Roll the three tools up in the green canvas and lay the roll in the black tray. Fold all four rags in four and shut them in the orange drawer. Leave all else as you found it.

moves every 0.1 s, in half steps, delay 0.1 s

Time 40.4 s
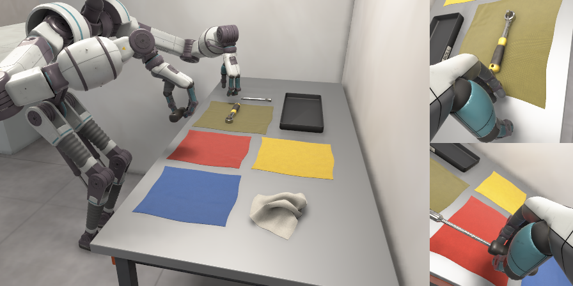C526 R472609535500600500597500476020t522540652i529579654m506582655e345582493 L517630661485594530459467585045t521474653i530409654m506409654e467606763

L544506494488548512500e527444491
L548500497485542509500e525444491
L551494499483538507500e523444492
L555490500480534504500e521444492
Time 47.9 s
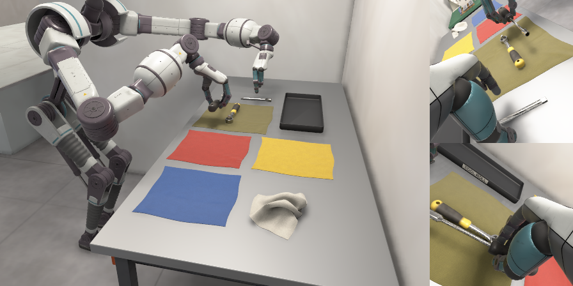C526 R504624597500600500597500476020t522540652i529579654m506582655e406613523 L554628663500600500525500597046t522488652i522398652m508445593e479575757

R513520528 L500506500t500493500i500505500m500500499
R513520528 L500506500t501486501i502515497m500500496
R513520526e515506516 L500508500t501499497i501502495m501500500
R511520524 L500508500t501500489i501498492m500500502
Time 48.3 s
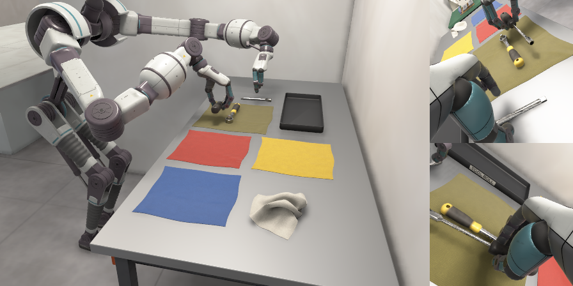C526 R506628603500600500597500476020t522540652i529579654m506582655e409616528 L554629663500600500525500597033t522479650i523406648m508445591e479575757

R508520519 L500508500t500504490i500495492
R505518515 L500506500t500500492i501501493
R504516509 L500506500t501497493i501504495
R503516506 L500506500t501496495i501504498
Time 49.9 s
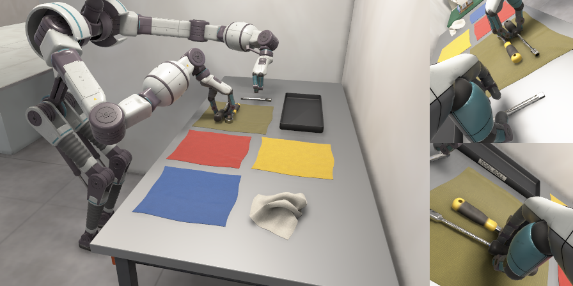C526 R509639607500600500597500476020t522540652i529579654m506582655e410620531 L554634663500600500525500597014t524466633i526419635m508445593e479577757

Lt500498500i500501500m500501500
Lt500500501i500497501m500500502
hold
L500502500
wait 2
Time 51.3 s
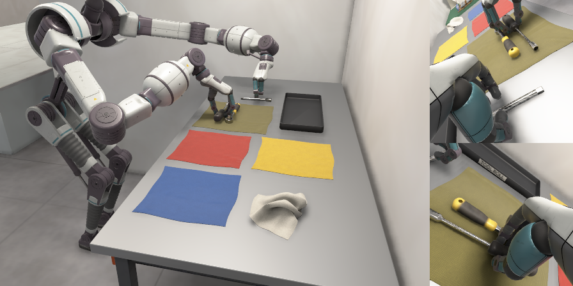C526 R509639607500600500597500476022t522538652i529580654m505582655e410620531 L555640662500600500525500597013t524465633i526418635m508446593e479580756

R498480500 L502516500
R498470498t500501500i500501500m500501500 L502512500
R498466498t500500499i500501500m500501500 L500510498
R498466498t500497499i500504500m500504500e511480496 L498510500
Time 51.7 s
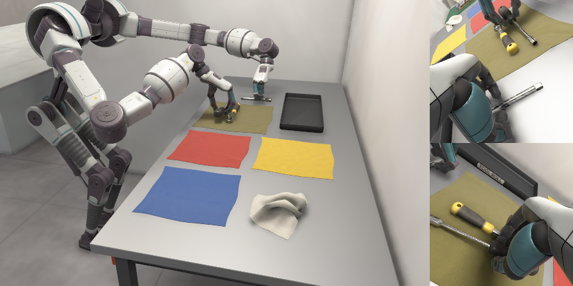C526 R509634607500600500597500476025t522537653i529582655m506584655e411619531 L555643662500600500525500597013t524465633i526418635m508446593e479582755

R496472499i500501500m500501500 L498510500
R495478495t500494501i501504500m500503500 L500510500
R490484492t500495501i501502500m500501499 L500508500
R485486486t500495501i501503500 L500506500
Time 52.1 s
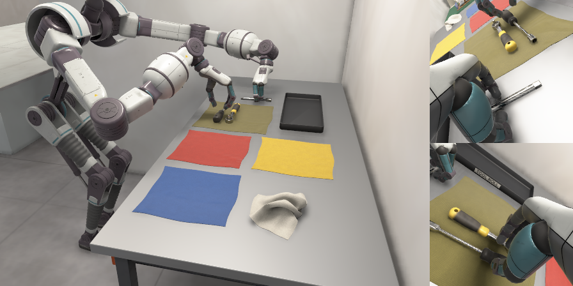C526 R508628607500600500597500476032t522533652i529585655m506587655e412616530 L555645662500600500525500597013t524465633i526418635m508446593e479582755

R480488481
R475490474t500497500i500502500m500501500 Li499500501
R470492469i500502500
R465492466t500498500m500502500
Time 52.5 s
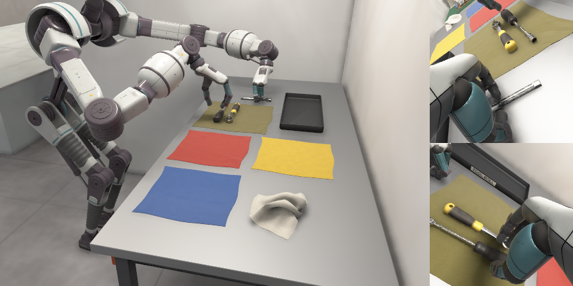C526 R503626602500600500597500476038t521529653i530587655m506588654e409615527 L555646662500600500525500597012t524465633i526419635m508446593e479583755

R462492460t500498500i500502500
R458494457
R453496454t500498500i500502500m500502500e445484457
R450496450e439480454
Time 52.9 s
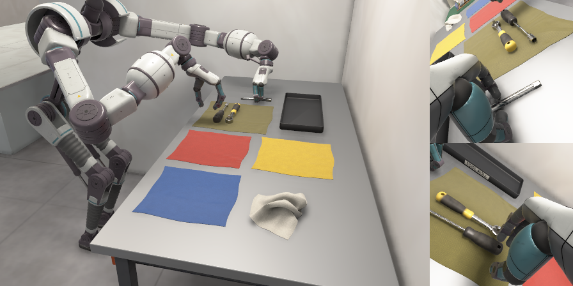C526 R495625594501600500597499476042t521527653i530590655m506589654e400614520 L555646662500600500525500597012t524465633i526419635m508446593e479583755

R452498450e438480459
R470500467 Li499499501
R490500488
hold
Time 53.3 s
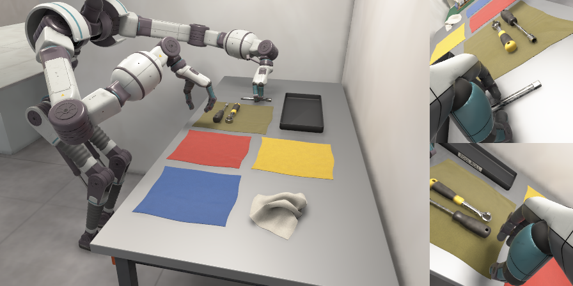C526 R486624586501600500597499476044t521526653i530591655m506591654e388610512 L555645662500600500525500597012t524465633i526419635m508446593e479583755

hold
hold
Lt500498500i500501501
Lt500495500i501505500
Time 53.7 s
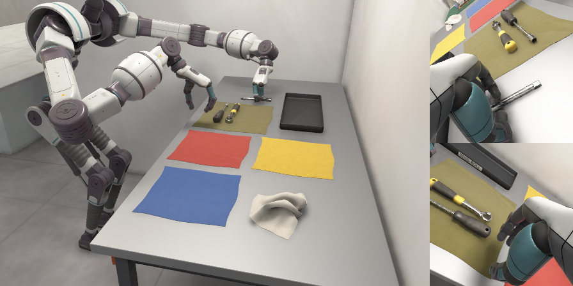C526 R487624586500600500597500476044t521526653i530591655m506591654e388610512 L555645662500600500525500597013t524465633i526418635m508446593e479583755

hold
Li501505500
Li500504501
Lt500499500i500504501
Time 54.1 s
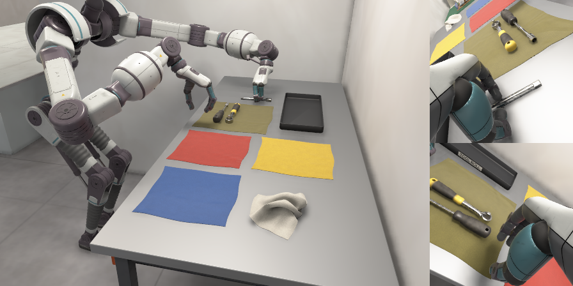C526 R487624586500600500597500476044t521526653i530591655m506591654e388610512 L555646662500600500525500597005t524460633i527424635m508446593e479583755

Lt500498500i500504501
Lt500496500i501505500
Lt500496500i501505500
Lt500496500i499500500
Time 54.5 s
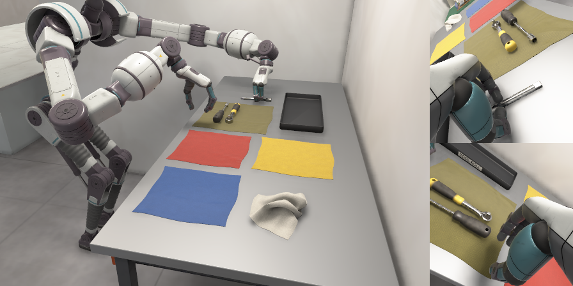C526 R487624586500600500597500476044t521526653i530591655m506591654e388610512 L555646662500600500525500597000t524458634i527429635m508446593e479583755

Lt500499498i500501499m500500499
Lt501496497i501504498m500500496
Lt501495497i501507497
Lm500500496
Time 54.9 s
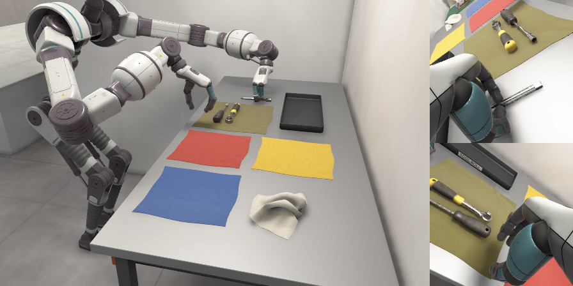C526 R487624586500600500597500476044t521526653i530591655m506591654e388610512 L555646662500600500525500597000t524457633i528430635m508446591e479583755

L500502500t501494498m500500496
Lm500500496
Lm500500496
Lm500500496
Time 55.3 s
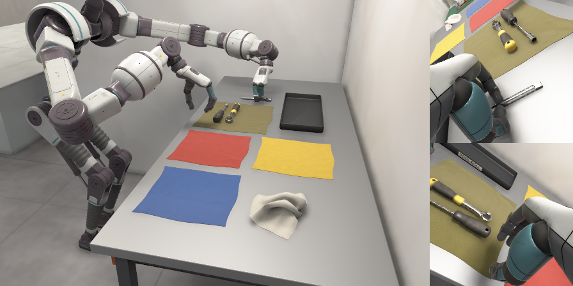C526 R487624586500600500597500476044t521526653i530591655m506591654e388610512 L555646662500600500525500597000t525457633i527431634m508445586e479583755

hold
Lm500500496
hold
hold
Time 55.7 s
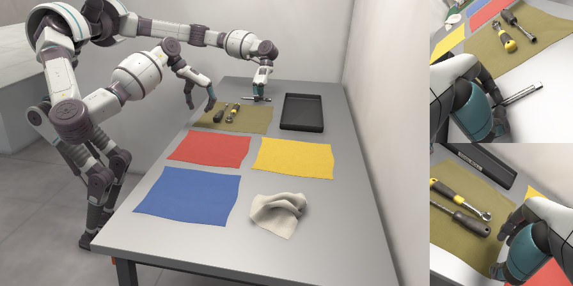C526 R487624586500600500597500476044t521526653i530591655m506591654e388610512 L555646662500600500525500597000t525457633i527431634m509445581e479583755

L500494500m500499498
L500486500
L500480500e503484504
L500478500t500493497i501506497
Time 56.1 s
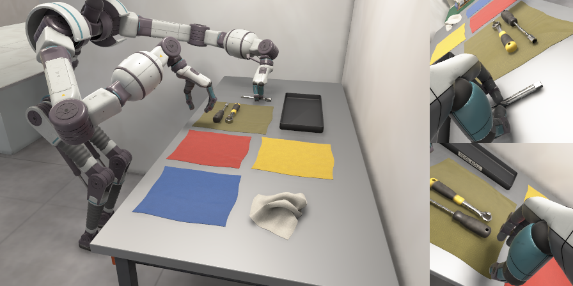C526 R487624586500600500597500476044t521526653i530591655m506591654e388610512 L555644662500600500525500597000t525457633i527431635m509444579e479582755

L500478500
L500478500
L500480500
L500482500
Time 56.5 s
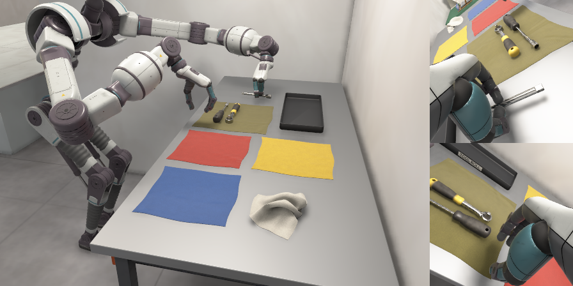C526 R487624586500600500597500476044t521526653i530591655m506591654e388610512 L555640662500600500525500597000t523456633i527431635m509444579e479580755

L500482500
L500482500
L500486500
hold
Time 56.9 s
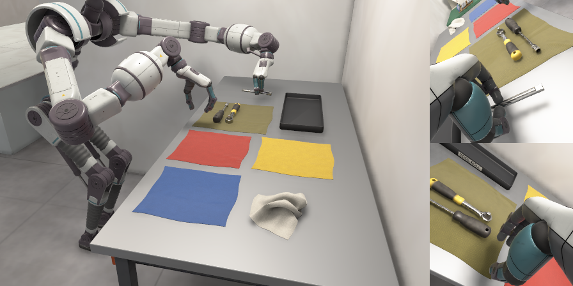C526 R487624586500600500597500476044t521526653i530591655m506591654e388610512 L555636662500600500525500597000t523456633i527431635m509444579e480578756

hold
hold
L496492499500492500500
L491486498500484500500
L487480496500480500500
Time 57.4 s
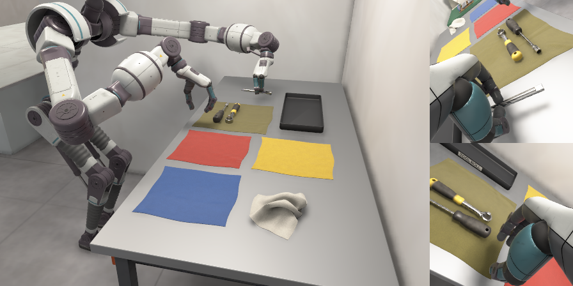C526 R487624586500600500597500476044t521526653i530591655m506591654e388610512 L554636662500600500523500597000t523456633i527431635m509444579e479578756

L487482494500480500500
L487486494498480498500e489486530
L484492493498480498500
L482496491498476498500
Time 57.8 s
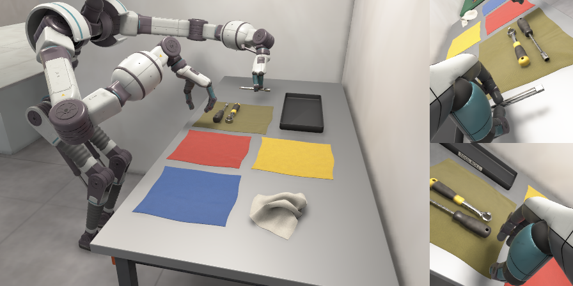C526 R487624586500600500597500476044t521526653i530591655m506591654e388610512 L552632661500600500508500600000t523456633i527431635m509444579e477576762

L481498487496470499500
L478500482495468497500
L476500478495468497500
L473498472495468497500
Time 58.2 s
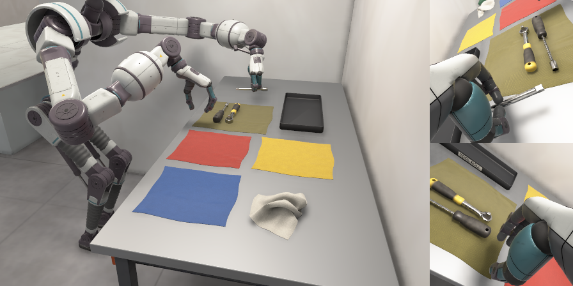C526 R487624586500600500597500476044t521526653i530591655m506591654e388610512 L548632658501600499488501599000t523456633i527431635m509444579e474574769

L470498471495468497500t502493497e490484522
L467500465495468497500e493484516
L467500463495468495500e496486511
L466500461495468497500e499490504
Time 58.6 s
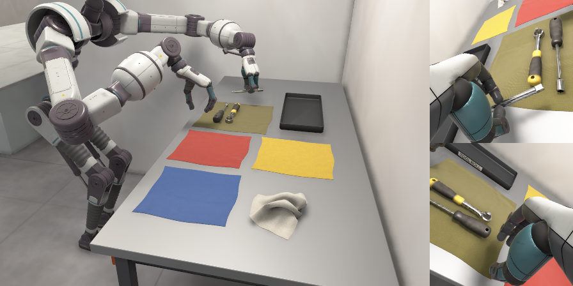C526 R487624586500600500597500476044t521526653i530591655m506591654e388610512 L543632652504600497466504594000t524456633i527431635m509444579e472572773

L464500460495468497500e502496498
L465498456495468497500e504502491
L463504456495468497500e509510482
L465502456495468497500e511514480
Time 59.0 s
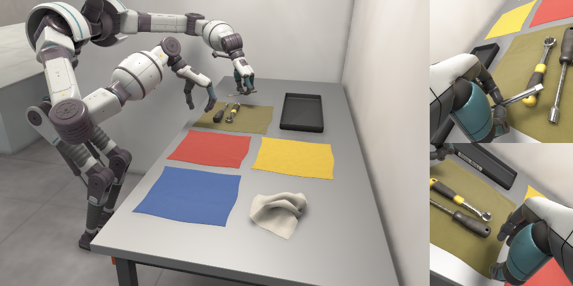C526 R487624586500600500597500476044t521526653i530591655m506591654e388610512 L536632643508600495445508583000t524456633i527431635m509444579e473571772

L466500457495468497500e511520474
L466500457495468497500e514524465
L468500459495466495500e516522463
L470502461497466496500
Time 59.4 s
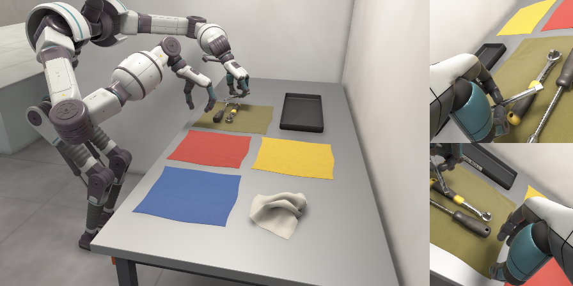C526 R487624586500600500597500476044t521526653i530591655m506591654e388610512 L529632634511599494427512568000t524456633i527431635m509444579e475574767

L473502462497468496500
L473502464497468496500
L476504468497468496500
L479502473497466496500
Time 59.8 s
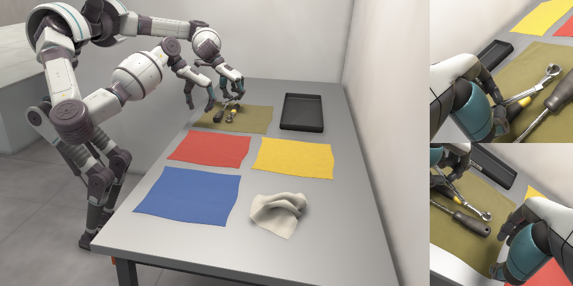C526 R487624586500600500597500476044t521526653i530591655m506591654e388610512 L523632626515599494414516548000t524456633i527431635m509444579e478580758

L482504477497466496500e515516446
L487502482497468496500e513512449
L492502487499470496500e512512453
L493506493500480498500
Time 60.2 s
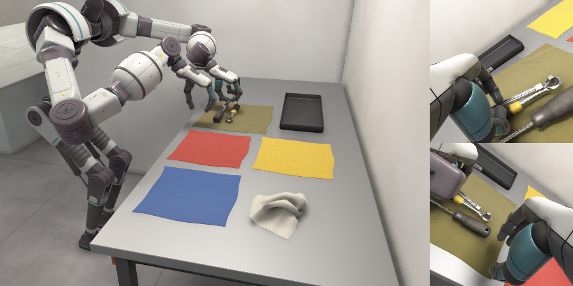C526 R487624586500600500597500476044t521526653i530591655m506591654e388610512 L520632622519598494406520526000t524456633i527431635m509444579e481583748

L495508495
L498510498
L497512496
L497514496
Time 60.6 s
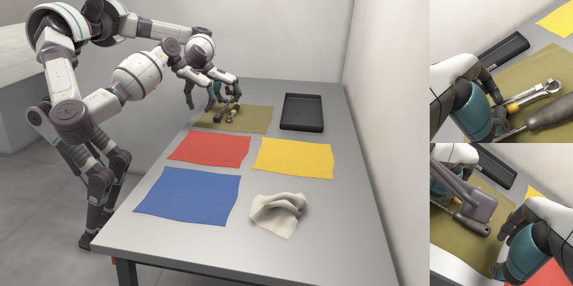C526 R487624586500600500597500476044t521526653i530591655m506591654e388610512 L519634620521598496404521518000t524456633i527431635m509444579e482586743

L497516496
L498518498
L498518498
L498518498
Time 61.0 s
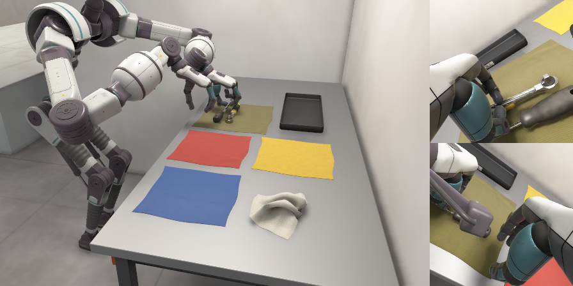C526 R487624586500600500597500476044t521526653i530591655m506591654e388610512 L519637620521598496404521518000t524456633i527431635m509444579e482588743

L498516498e499502496
L500512500
hold
hold
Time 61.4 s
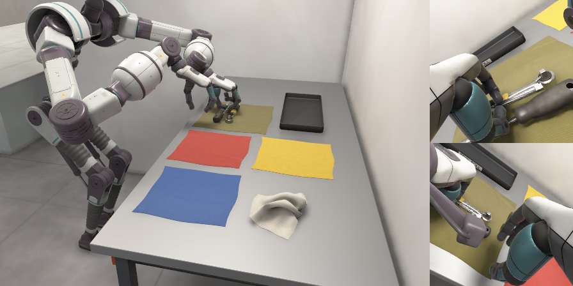C526 R487624586500600500597500476044t521526653i530591655m506591654e388610512 L518640619521598496404521518000t524456633i527431635m509444579e482588742

Lt503494498
Lt503491497i502508497m500500501
L498502500t504485493i503514493
L498504500t503480489i503518489
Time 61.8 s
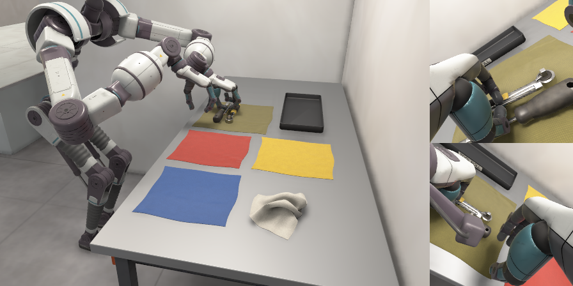C526 R487624586500600500597500476044t521526653i530591655m506591654e388610512 L518641620521598496404521518000t525456633i528431635m509444579e481589742

L500506500i502518488
L500506500t502485492i499516490
Lt502495498i501505497
Lt502501500i503500500
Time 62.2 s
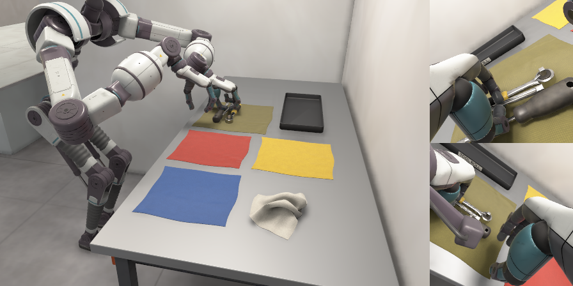C526 R487624586500600500597500476044t521526653i530591655m506591654e388610512 L518641620521598496404521518000t524455633i528431635m508444580e481589742

Lt501501500i502500500
Lt501502500i501500499
Lt500503501i501499500
Lt501505501i501496500m500500501
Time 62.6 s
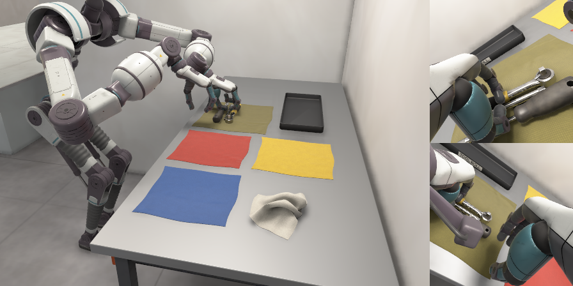C526 R487624586500600500597500476044t521526653i530591655m506591654e388610512 L518641620520598496404521518000t525455632i531431635m508444580e481589743

Lt500507501
Lt500507501i500497500
Lt500506502
Lt500506502i500499500
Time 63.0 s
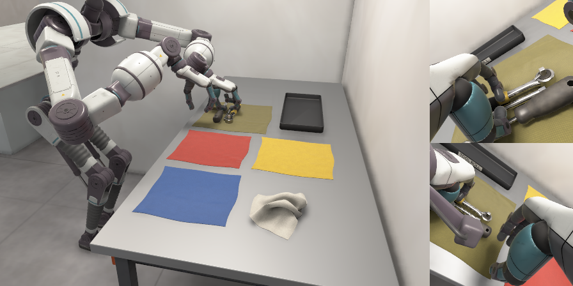C526 R487624586500600500597500476044t521526653i530591655m506591654e388610512 L518641620520598496404521518003t525459632i532427635m508444580e481589743

Lt500508502i498495500m500501505
Lt499508502i497495500m500501509
Lt499507502i496496500m500501509
Lt499506502i497499500m500500506
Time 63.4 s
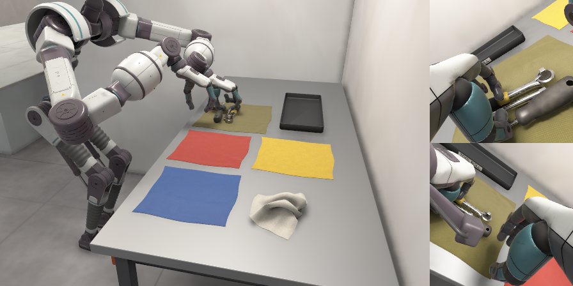C526 R487624586500600500597500476044t521526653i530591655m506591654e388610512 L518641620520598496404521518009t525464632i530422635m508446585e481589743

Li498500500m500500504
L500506500t499503501i498499500
L500500500t500501501
L498490502t500498501i499498500
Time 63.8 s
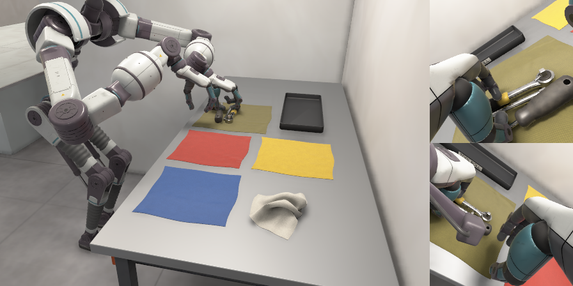C526 R487624586500600500597500476044t521526653i530591655m506591654e388610512 L518641620520598496404520518012t524466633i526421635m508446592e481589742

L499474504
L499462504t500499500i500498500
L499460504e505478503
L497466507t500501500i500498500e505476503
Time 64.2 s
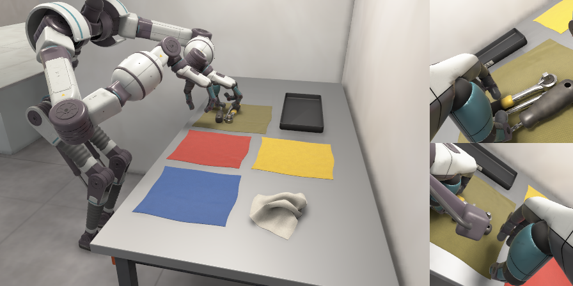C526 R487624586500600500597500476044t521526653i530591655m506591654e388610512 L518636620521598496404521518012t524465634i526419635m508446593e482587743

L498472509503500504500t500502500
L496478513503502508500
L493482520502502510500t500503500i499498500
L491482528502502510500t500501500
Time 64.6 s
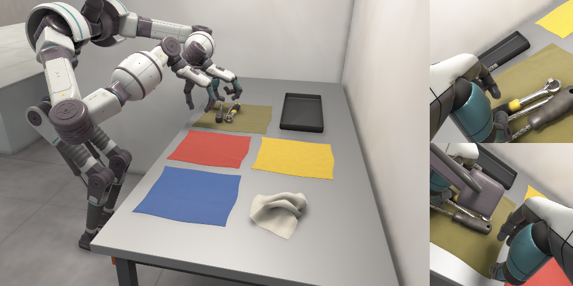C526 R487624586500600500597500476044t521526653i530591655m506591654e388610512 L517630622518598497403519518014t524466634i526417635m508446593e482583745

L486484535502502510500t500503500i499497500
L483484540502504510500t500501500i500499500
L480486546502504510500t500504500i499497500e488482545
L479486551502502512500t500501500i500499500e486478547
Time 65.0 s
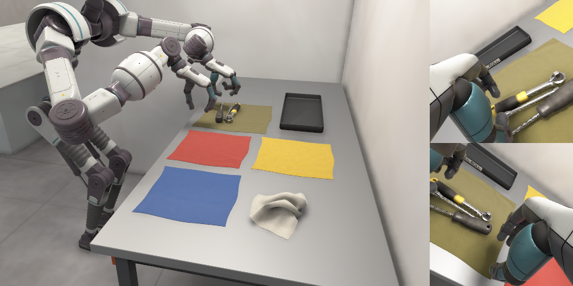C526 R487624586500600500597500476044t521526653i530591655m506591654e388610512 L514627629512599498403512520018t524469634i525414636m508446593e481581751

L476490555504502511500t500504500i499496500
L474492560502504510500t500501500i500499500
L471496564502504510500t501504500i500496500
L473496562502502510500
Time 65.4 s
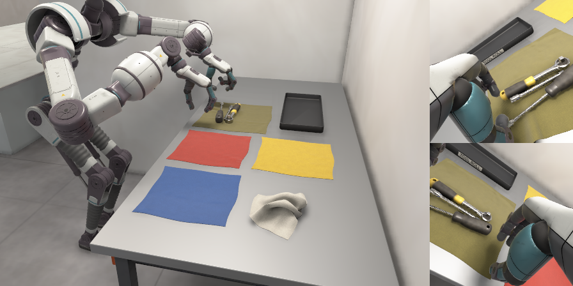C526 R487624586500600500597500476044t521526653i530591655m506591654e388610512 L509625640505600499403505523023t524472634i525411636m508446593e477578762

L481498540t500502500
hold
hold
L502500498502500502500
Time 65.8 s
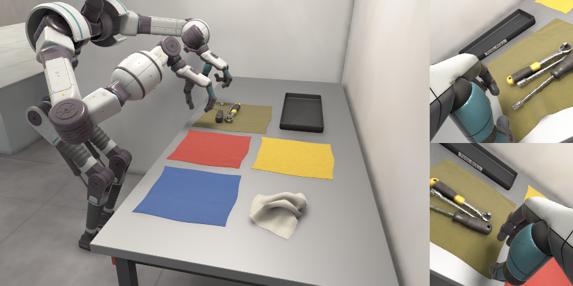C526 R487624586500600500597500476044t521526653i530591655m506591654e388610512 L504624649501600499403501524027t524474634i525409636m508446593e472577771

hold
hold
hold
Lt500503504i499496506m500500505
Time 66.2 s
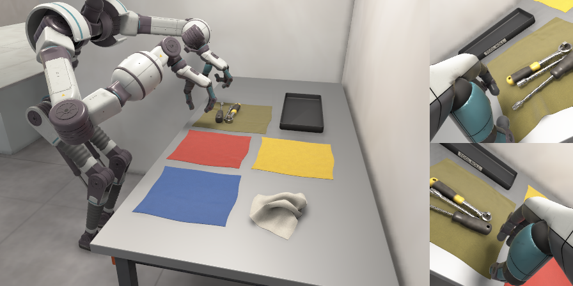C526 R487624586500600500597500476044t521526653i530591655m506591654e388610512 L505624649500600500403500524027t524474634i525409636m508446593e473577770

Lt500512515i500484516m499496525
Lt500526519i502471518m498471551
Lt498533512i504473510m497442552
Lt499525504i505481501m499432533
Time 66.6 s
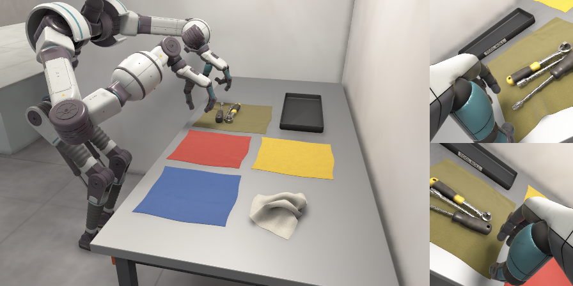C526 R487624586500600500597500476044t521526653i530591655m506591654e388610512 L505624649500600500403500524052t524488649i524390653m507440622e473577770

Lt498512500m500453510
Lt499505499i502496499m500477500
Lm500493499
Lt500498501i500501501m500501500
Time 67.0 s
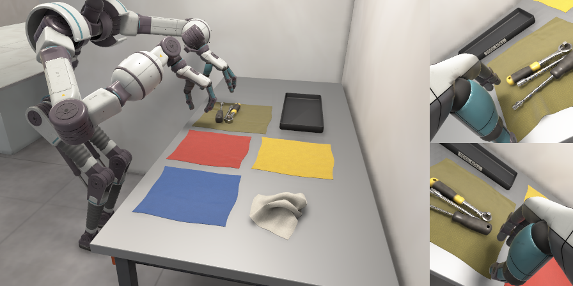C526 R487624586500600500597500476044t521526653i530591655m506591654e388610512 L505624649500600500403500524119t522512652i529371654m506372655e473577770

R500500502m500499500 L496500501i500504501
R501500504t500501500i500499500 L492500503t500496501i500505501m500502500
R501500506t501503500i500498500 L489502506t499495501i500504501m500504500
R501502506t500501500i500499500m500499500 L489502506t499495500i500499499m500505500
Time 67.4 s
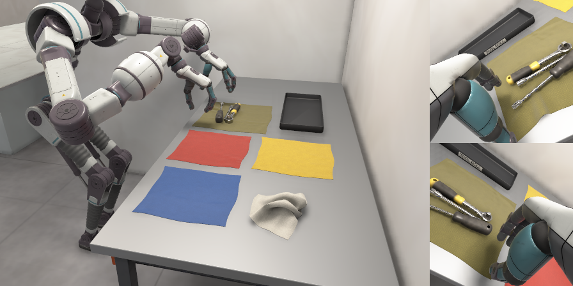C526 R487624586500600500597500476044t521526653i530590655m506590654e388610512 L504624649500600500403500524114t522510653i529378656m506373655e473577771

R501502506t500502500i500498500 L491502504t500495500m500505500
R501502504t500505500i500496500m500498500 L492502503500500498500t500496500i501498498m500505500e498494509
R503502504t500499500i500499500m501500500 L492504503t500496500i501501498m500505500
R501502506500500498500t500503500i500498500m500498500 L491502504t500496500i500504498m500506500
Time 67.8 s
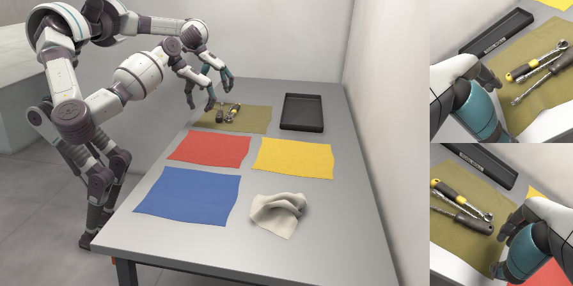C526 R487624587500600500597500476039t521529653i530588655m506589654e389611512 L502625650501600500403501524104t522504653i529380656m506379655e472577772

R501502506t500498500i500501500m500499500 L491504504t500496500i500506499m500505500
R501502504 L493504505t500495500i500503500m500506500
R503502504 L493506505i500505500m500505500
R501502504t500500501m500499500 L492504503t500495500i500506500m500506500
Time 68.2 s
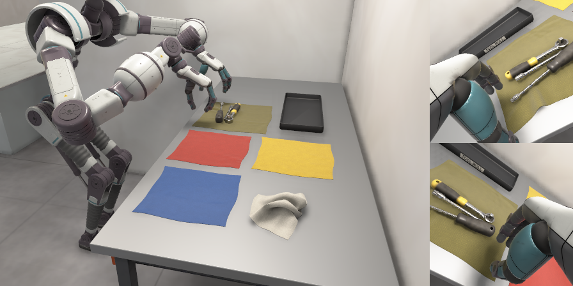C526 R487625588501600500597499476038t521529653i530587655m506588654e390611513 L500625651501600500403501524092t522498654i530386655m506386655e471577773

R501504504t500503500i500498500 L492506503t500493500i500509500m500505500
R501504504t500501500i500499500 L494506503t500491500i500505500m500506500
L494506501t500490500i500505500m500505500
R502502502500500498500t500500501m500499500 L494504501500500498500t500491500i500506500m500506500
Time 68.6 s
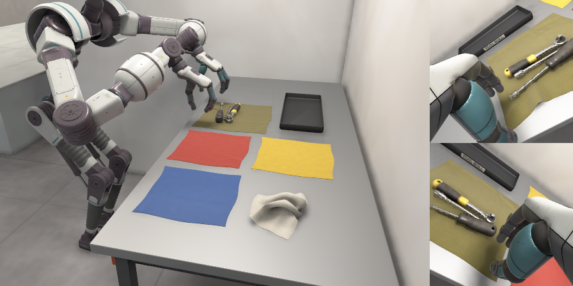C526 R488626589501600500597499476036t521530653i530586655m506587654e390612514 L499627651501600500403501524076t522490654i530395655m506393655e471578774

R502504502t500501500 L494506501t500497500i500505500m500505500
R500506502i500499500 L494506503t500497500i500505500m500506500
R500504502 L496508503t500498500i500505500m500505500
R500504502m500499500 L496508503t500496500i500506500m500506500
